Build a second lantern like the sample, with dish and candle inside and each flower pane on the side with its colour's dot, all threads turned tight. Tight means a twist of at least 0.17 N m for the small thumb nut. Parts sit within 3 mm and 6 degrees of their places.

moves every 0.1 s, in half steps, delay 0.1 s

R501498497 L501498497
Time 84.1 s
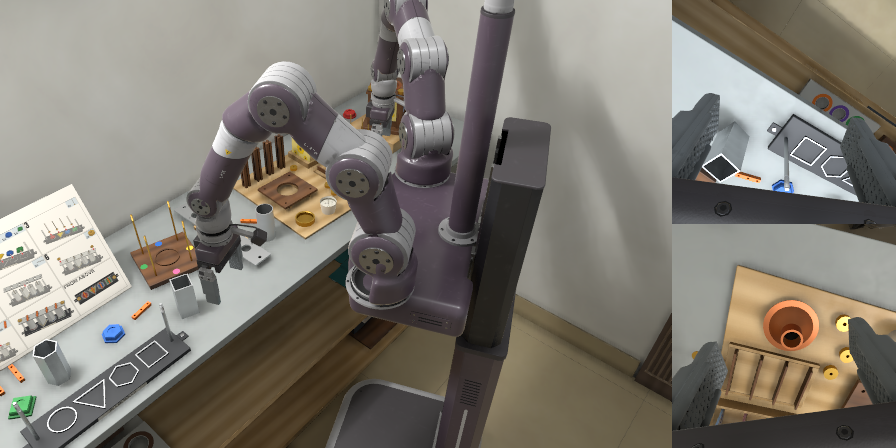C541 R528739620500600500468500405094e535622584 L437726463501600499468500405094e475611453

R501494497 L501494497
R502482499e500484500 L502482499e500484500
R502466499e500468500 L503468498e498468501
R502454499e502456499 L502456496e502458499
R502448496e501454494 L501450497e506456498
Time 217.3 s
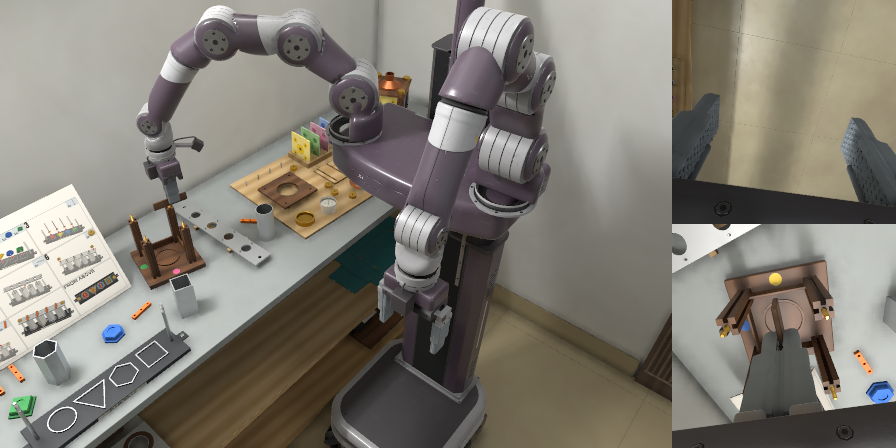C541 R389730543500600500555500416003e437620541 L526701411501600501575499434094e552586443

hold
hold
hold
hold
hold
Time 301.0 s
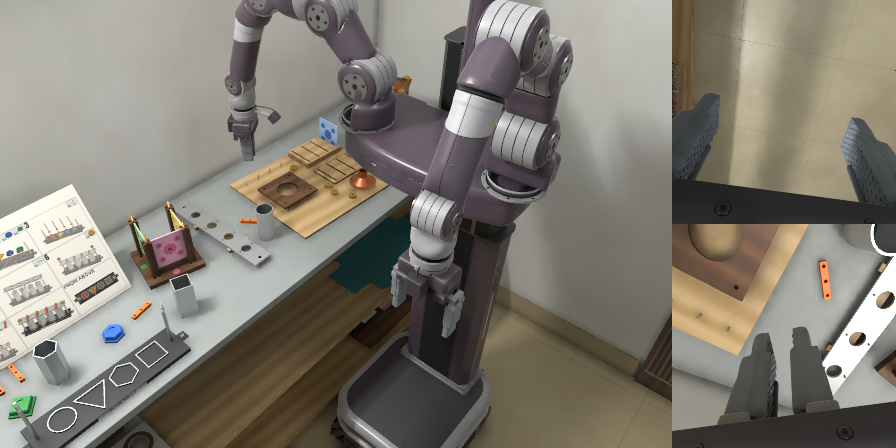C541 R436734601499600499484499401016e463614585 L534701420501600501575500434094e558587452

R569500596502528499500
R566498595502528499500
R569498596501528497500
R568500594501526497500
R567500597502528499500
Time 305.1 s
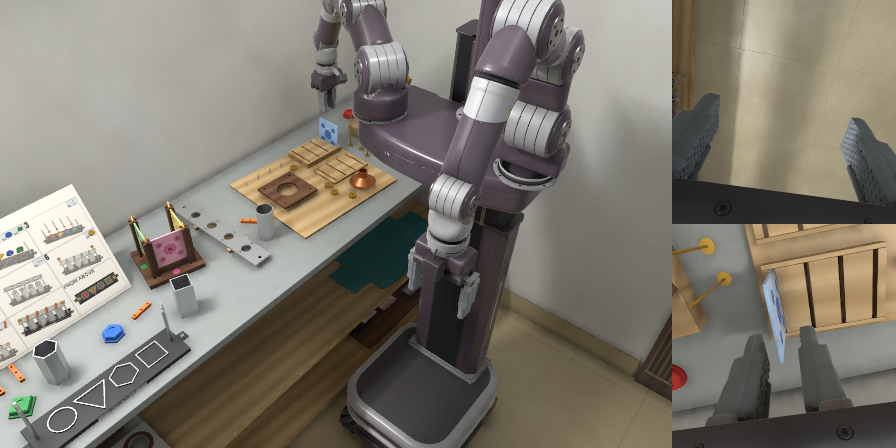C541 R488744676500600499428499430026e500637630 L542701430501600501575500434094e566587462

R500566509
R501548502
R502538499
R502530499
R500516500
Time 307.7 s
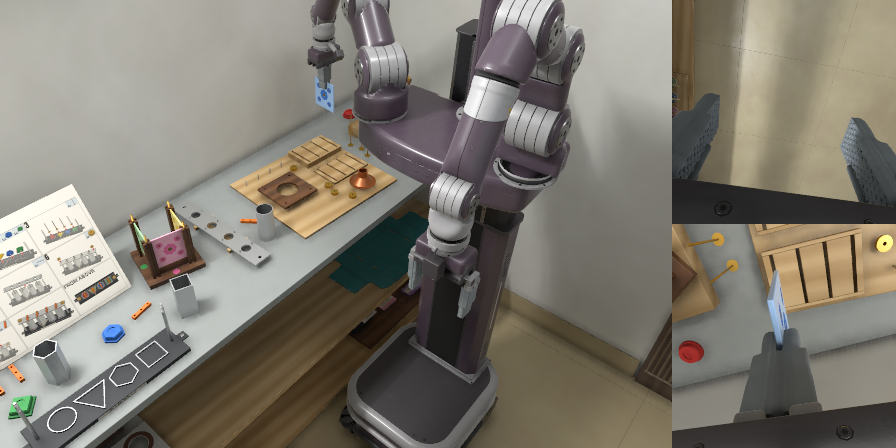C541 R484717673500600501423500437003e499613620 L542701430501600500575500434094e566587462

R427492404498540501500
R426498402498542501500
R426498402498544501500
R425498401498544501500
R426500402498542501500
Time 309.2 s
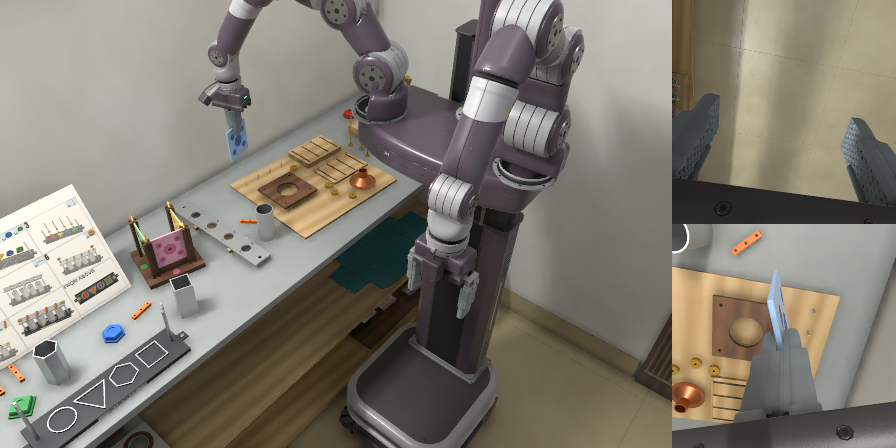C541 R421715595501600501413500550003e462606576 L541701430501600500575500434094e566587462

R425498405499542503500
R429498408498542501500
R435498416498538501500
R446498430499532503500
R462498449499522503500
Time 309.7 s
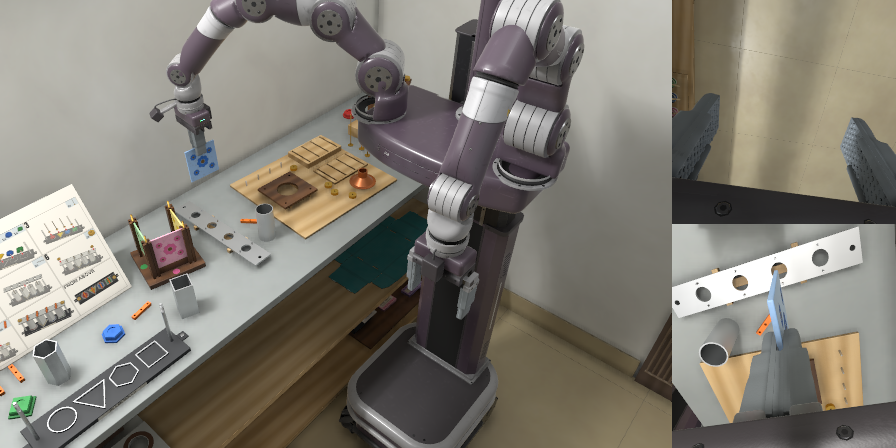C541 R401715571501600501438500578003e453614563 L541701430501600501575500434094e566587462

R479498470499514503500
R494498487
hold
hold
hold
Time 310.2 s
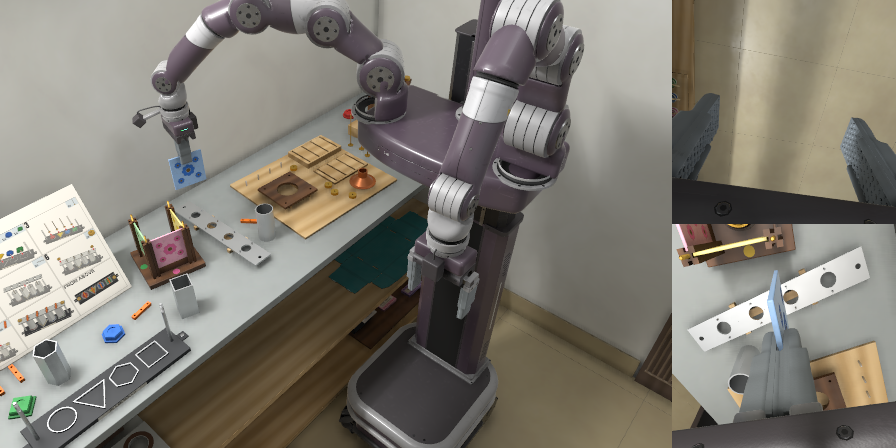C541 R397715565500600500445500584003e452616561 L542701430501600501575500434094e567587462

hold
hold
R504498503
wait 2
R504496500
hold
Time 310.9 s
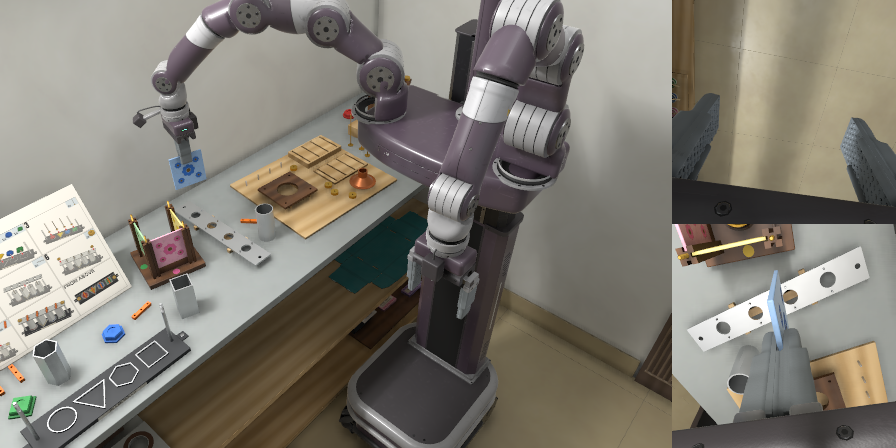C541 R397716566500600500445500584003e452615561 L541701430501600501575500434094e566587462

hold
B507500500
B520500500
B533500500
B543501500
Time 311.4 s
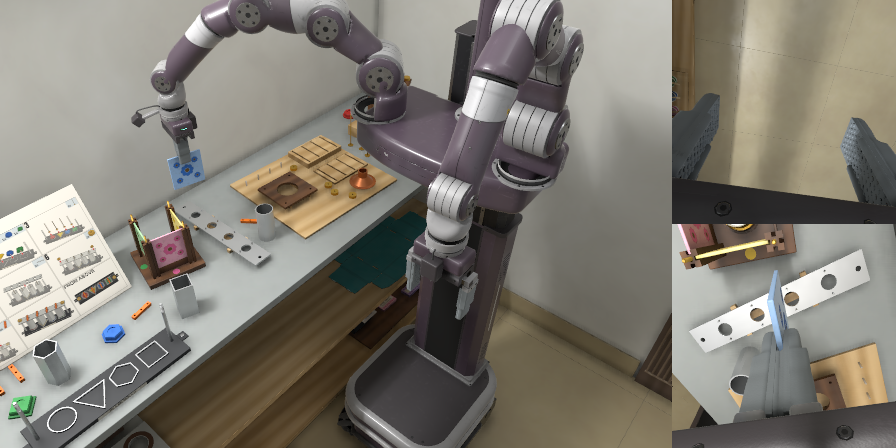C541 R394715563499600500445500584003e446615555 L539700427500600500575500434094e561587456

B550501500
B553501500
B551501500
B546500500
B535500500
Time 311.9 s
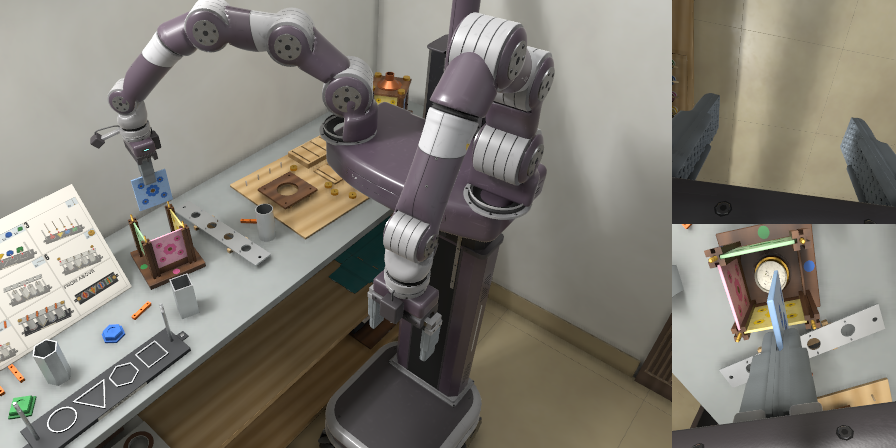C541 R375716540500600501445499584003e429615535 L519701404501600501575500434094e544587435

B523500500
B510500500
hold
hold
hold
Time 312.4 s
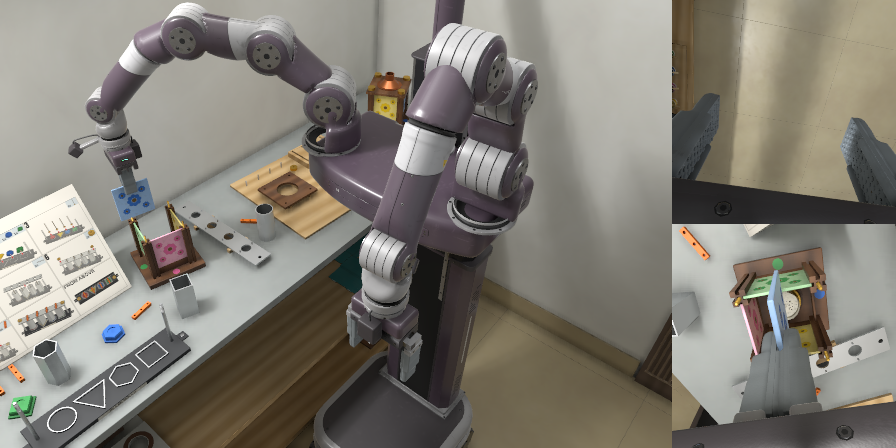C541 R370715535500600500445500584003e425615530 L515701399501600500575500434094e540587431

hold
hold
hold
hold
hold
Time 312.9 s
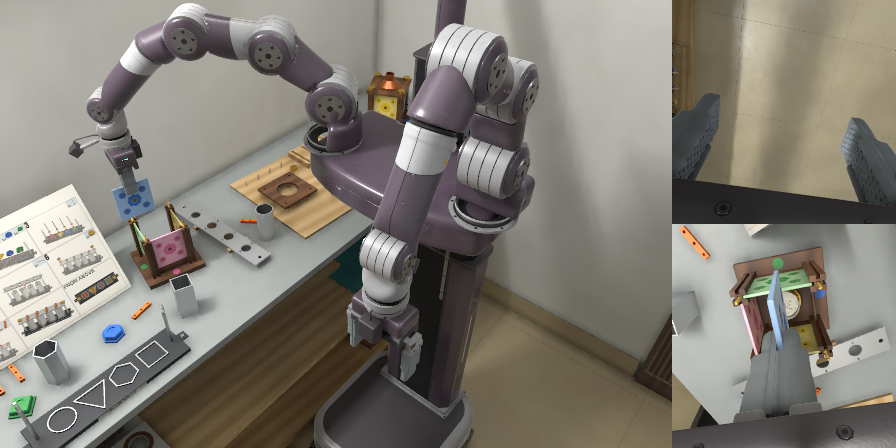C541 R369716534500600501445500584003e425615530 L514701398501600501575500434094e540587431

hold
R504506518
R505514538
R506520555
R509524560499500503500
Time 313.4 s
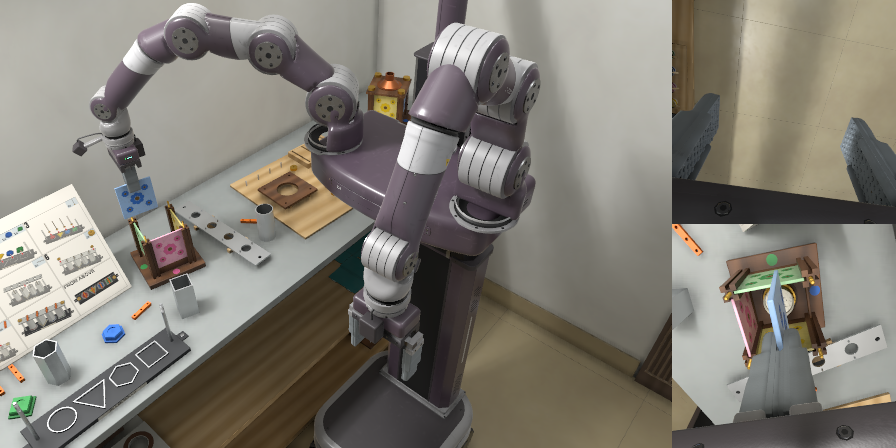C541 R370718540500600500445500583003e424618534 L514701399501600501575500434094e539587431

R507526548
R506524526
R504520509
R503514501
R502506499
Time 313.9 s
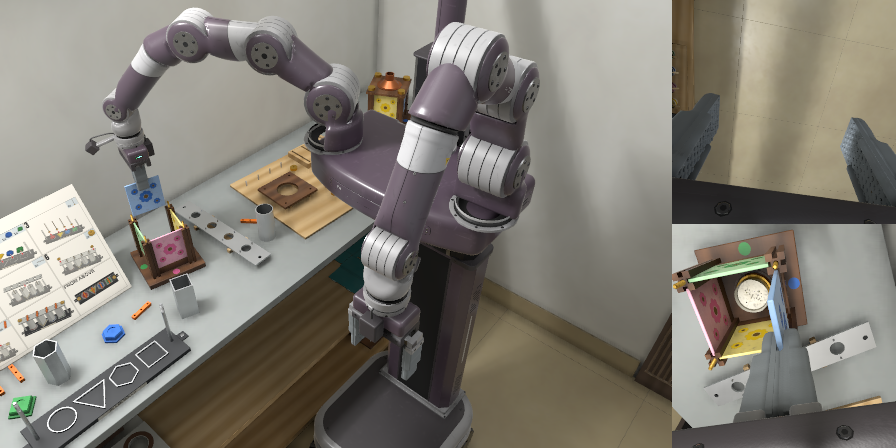C541 R371725548499600500445500584003e423622538 L514701399501600501575500434094e539587431

R503500501
hold
hold
hold
hold
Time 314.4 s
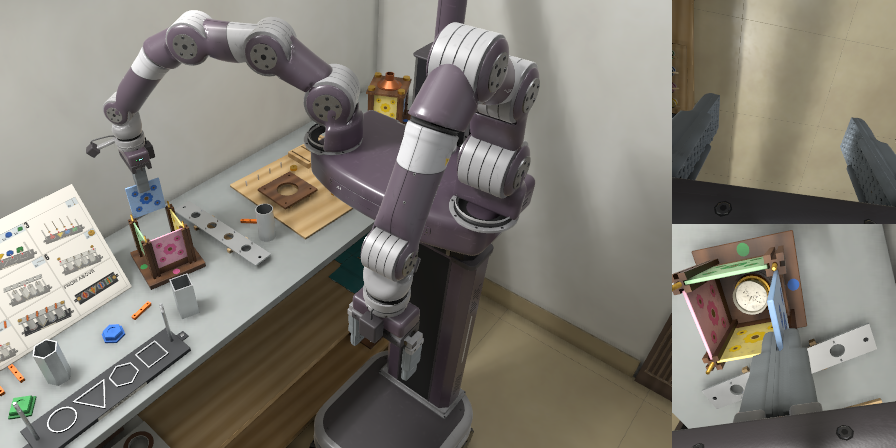C541 R371726549499600500445499584003e423622539 L514701399501600501575500434094e540587431

hold
R504498500
R504500503
R503504501
R503506501
R503504501
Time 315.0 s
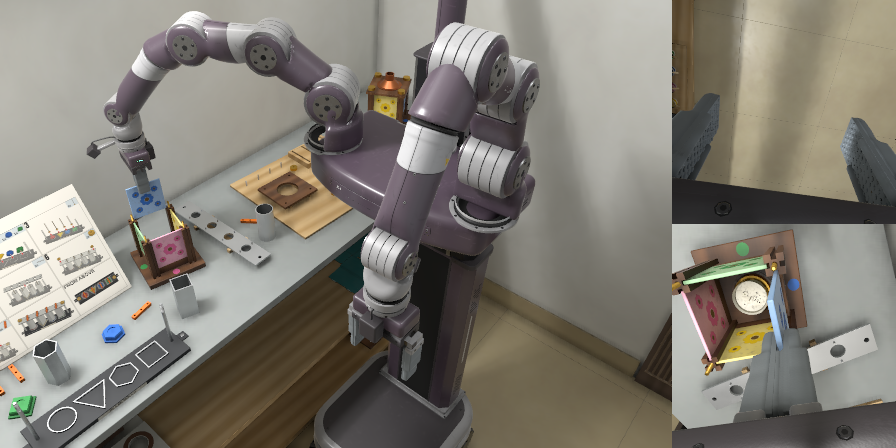C541 R371727549499600500445500584003e423623539 L514701399501600501575500434094e540587431

R504502500
R504500498
hold
hold
R503498501
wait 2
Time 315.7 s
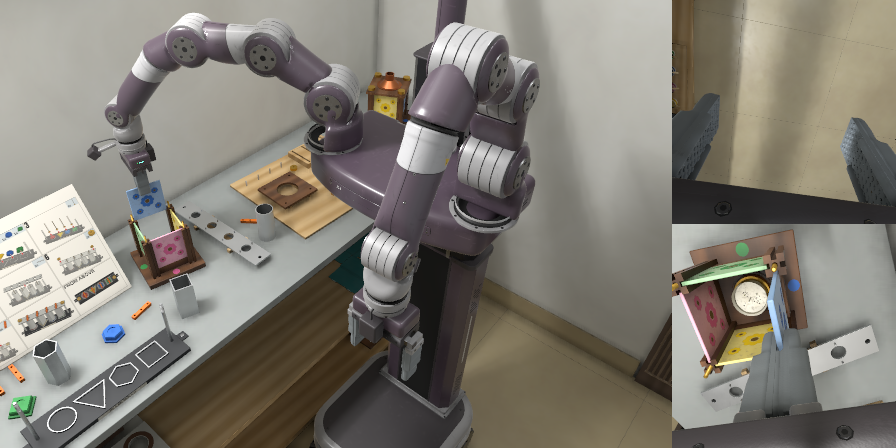C541 R371728549499600500445500584003e423624539 L514701399501600501575500434094e539587431

R503512501
R503530501
R500536500
R502538499
R503538501
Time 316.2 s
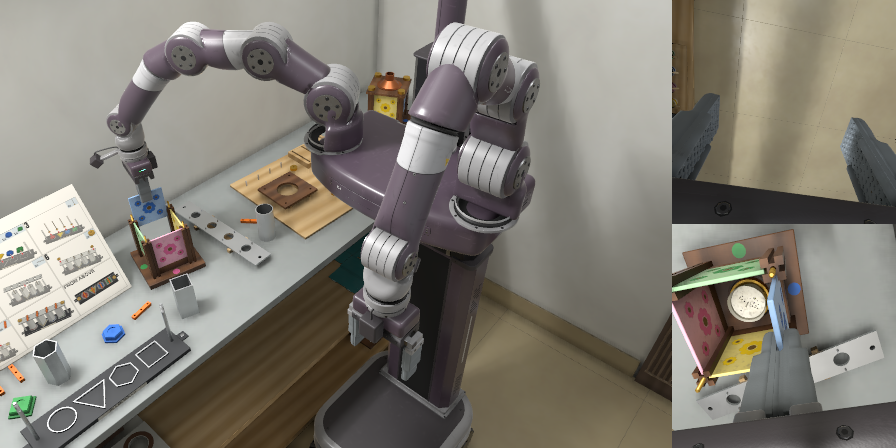C541 R371736549499600500445500584003e421630539 L514701399501600501575500434094e539587431

R503536501
R503536501
R503538501
R502536499
R502530499
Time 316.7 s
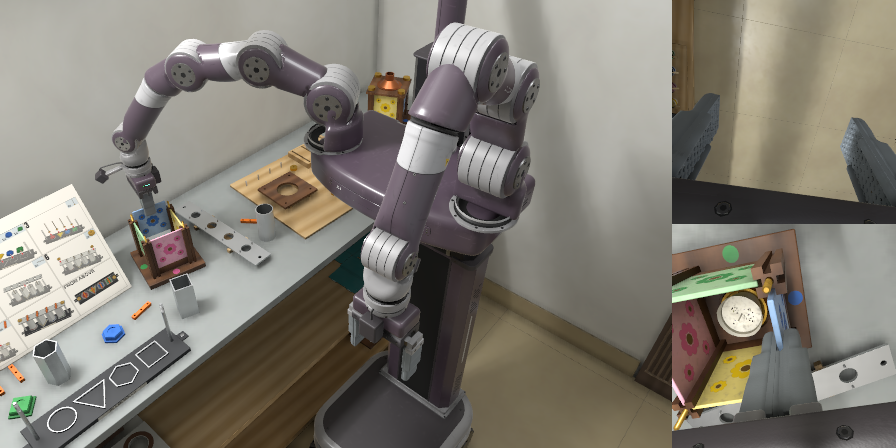C541 R371747549499600500445500584003e419640539 L514701399501600501575500434094e540587431

R503522501
R504516500
hold
hold
hold
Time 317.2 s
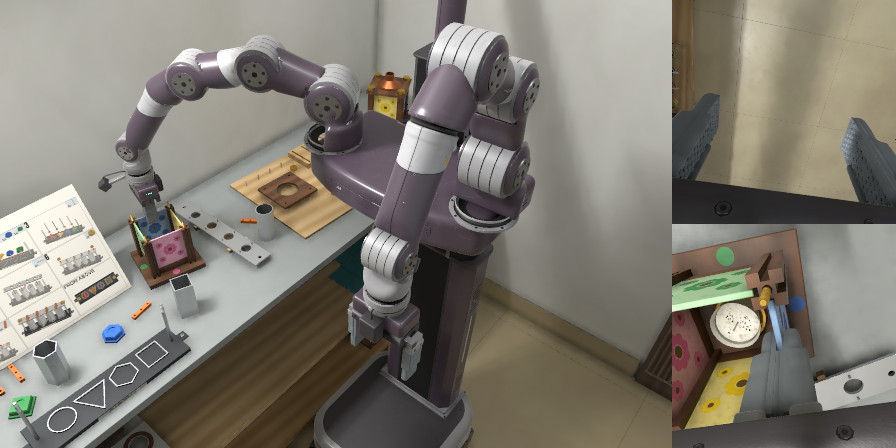C541 R371751549499600500445499584003e419643540 L514701399501600501575500434094e540587431

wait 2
R502498499
R502500499
R504500498
hold
R503500501
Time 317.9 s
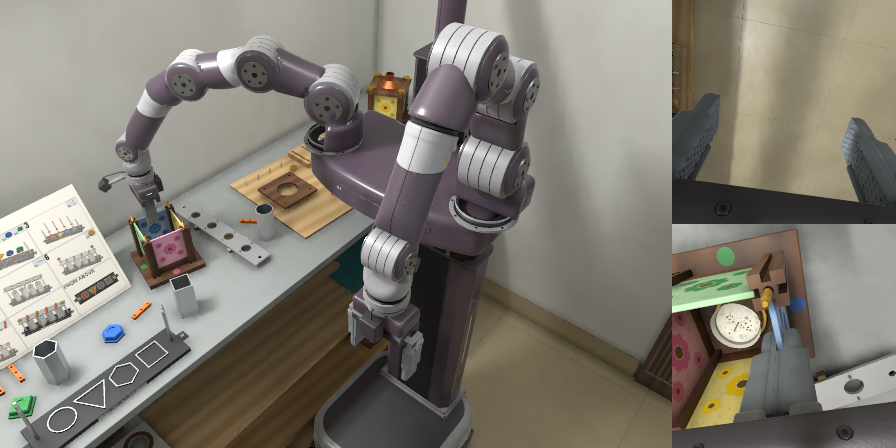C541 R371751548499600500445499583003e419643539 L514701399501600501575500434094e540587431

hold
hold
R504500500501500502540
R504498498501500502540
R502498499500500500528
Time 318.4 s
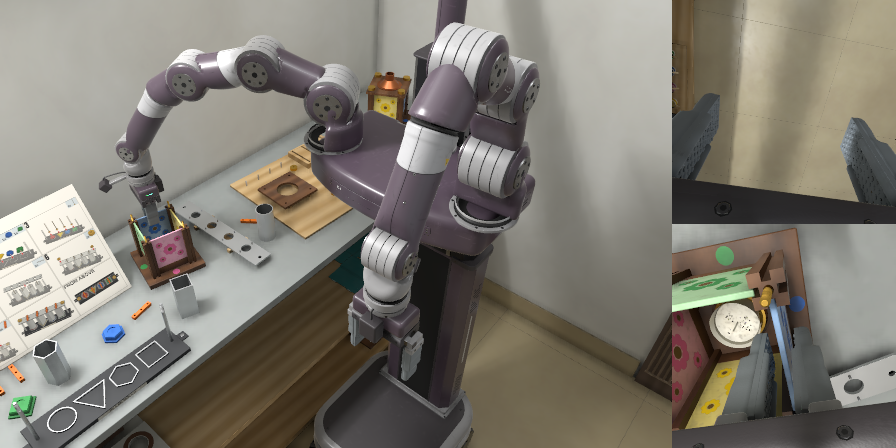C541 R371752549499600501445499583043e419643539 L514701399501600501575500434094e539587431

hold
R503494501
R503480501
R503464501
R504440500500498500500
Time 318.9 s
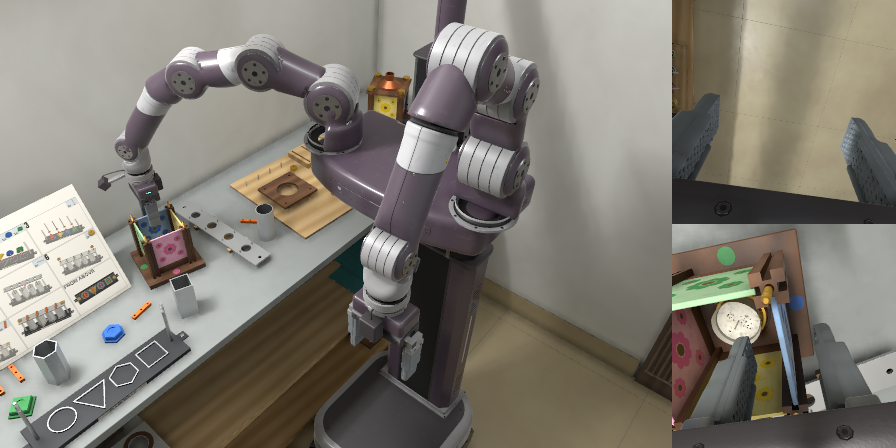C541 R371748549499600500445499583045e419640539 L514701399501600501575500434094e540587431

R507422497500490500500
R524434486500458500500
R542456477499424498500
R551478473501406497500
R552492470501402497500
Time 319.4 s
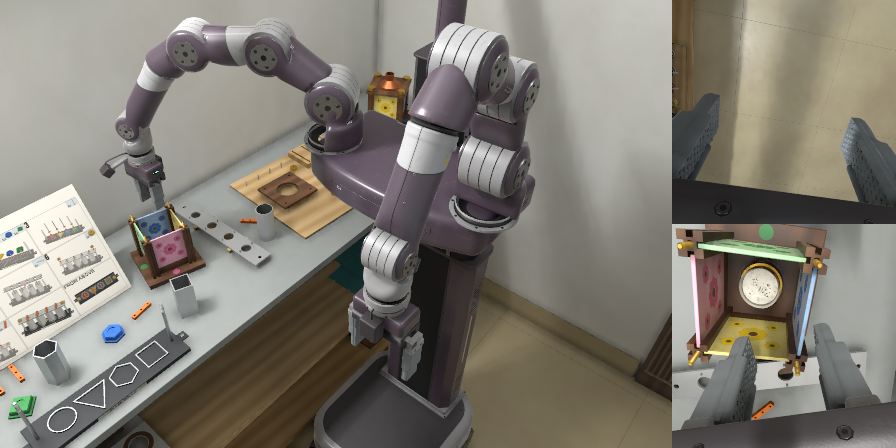C541 R378734544498600500412498547045e424624537 L515701399501600501575500434094e539587431

R552498470501400497500
R552498470501400497500
R550498474499408498500
R542498477499420498500
R532498484499442498500
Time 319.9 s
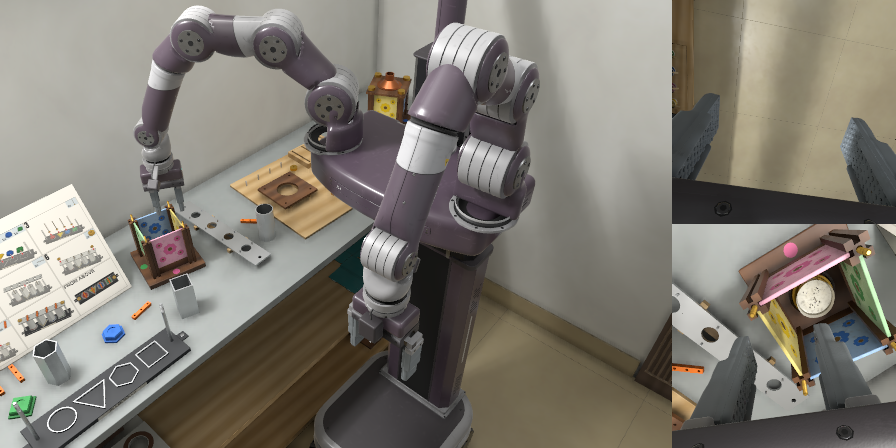C541 R391734537499600500408500460045e428617532 L514701399501600501575500434094e539587431

R522498490499464498500
R513498494499482498500
R505498497500494500500
hold
hold
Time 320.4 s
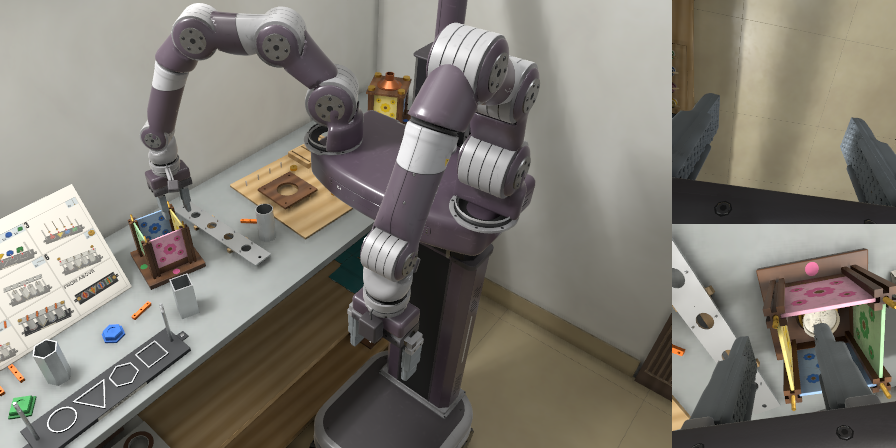C541 R394734535500600500417500445045e428616531 L514701399501600501575500434094e539587431

R521496521500498500500
R542496542
R565498562500496500500
R577498576500494500500
R585498583500494500500
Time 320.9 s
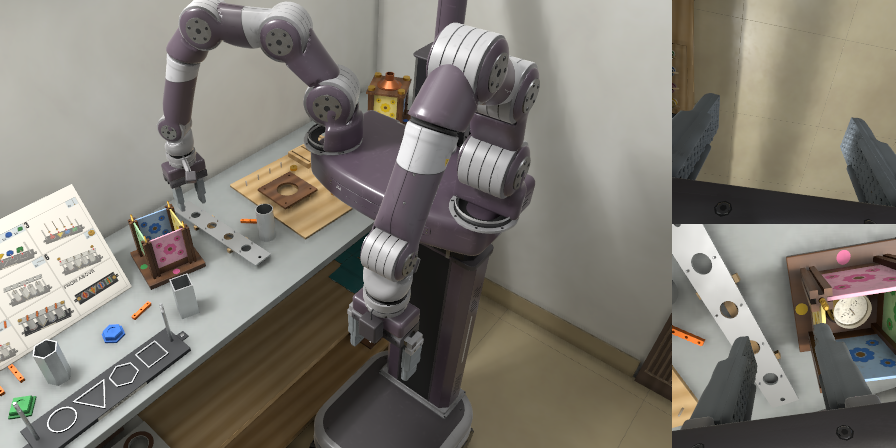C541 R406734548499600500419499442045e434613541 L514701399501600501575500434094e539587431

R587498584502494499500
R587498584502494499500
R587496584502494499500
R587498583501494497500
R586498585501494497500
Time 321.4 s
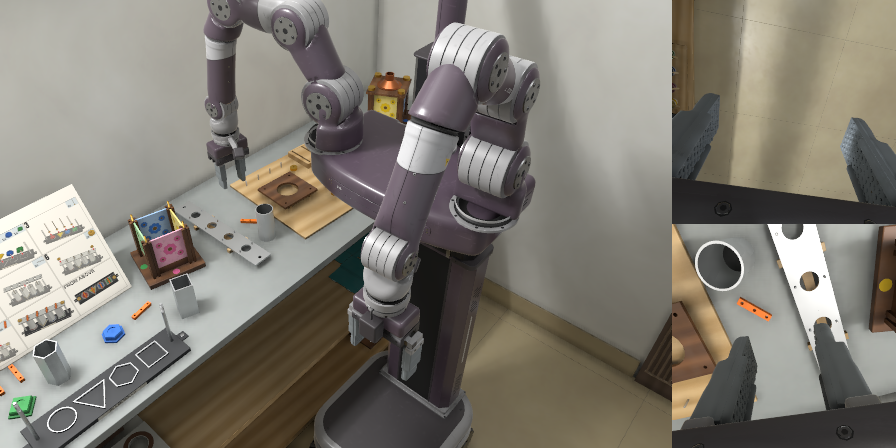C541 R429734571499600500422499437045e446610560 L515701399501600501575500434094e539587431

R586498585502494499500
R585500583502494499500
R584512582502494499500
R576528574502494499500
R551556551
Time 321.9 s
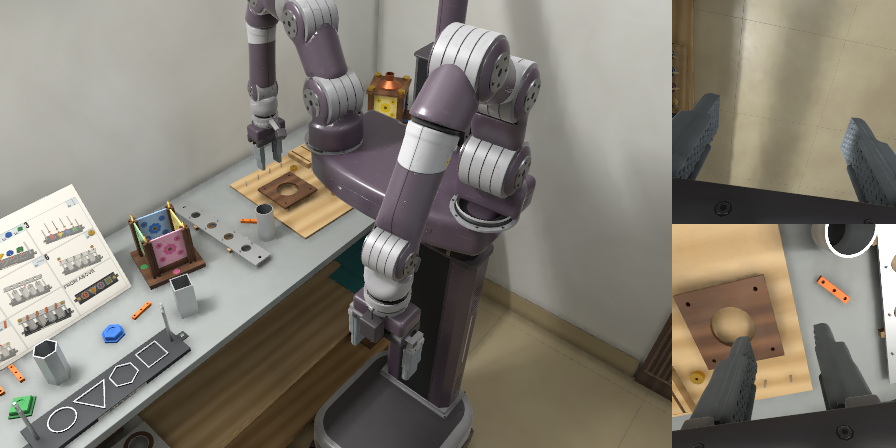C541 R451737593499600499426499432045e462613577 L515701399501600501575500434094e539587431

R525580524
R509570505
R502544499
R502522499502498499500
hold
